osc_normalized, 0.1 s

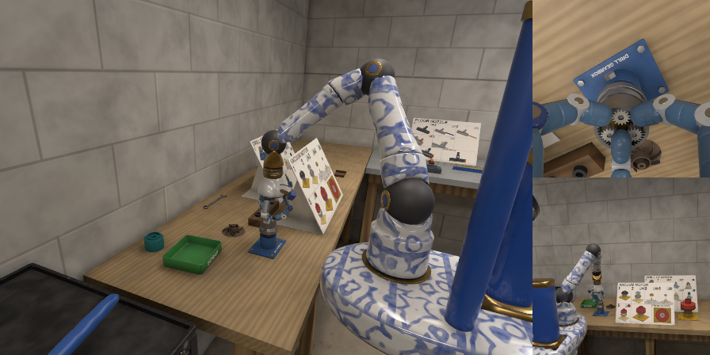R 431 -94 965, -1 0 -100, 86 51 -1, 19, tips 0 -18 133, 15 9 133, -15 9 133. Base. Camera 103 744 1416, 37 -87 -32, -92 -40 3

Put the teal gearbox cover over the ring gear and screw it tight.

[0.019, 0.007, 0.052, -0.005, -0.031, 0.014, 0.72, 0.000, -0.010, 0.000, 0.006, 0.003, 0.000, -0.006, 0.003, 0.000, 0.000, 0.000, 0.000]
